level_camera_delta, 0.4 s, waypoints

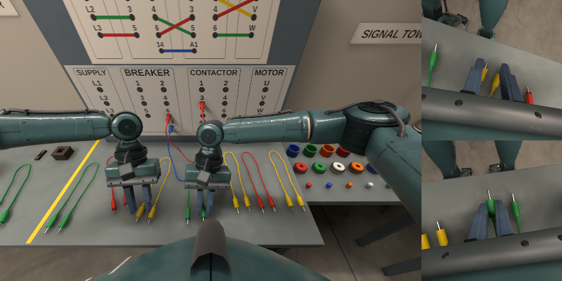R -19 447 198, -10 86 -50, -99 -15 -5, 12. L -176 417 191, 5 87 -49, -100 0 -9, 26. Base. Head 0 44. Camera 492, 0 69 72, 100 0 0

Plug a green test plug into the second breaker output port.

R541488501496498558488 L580520504500504500500 B500500500
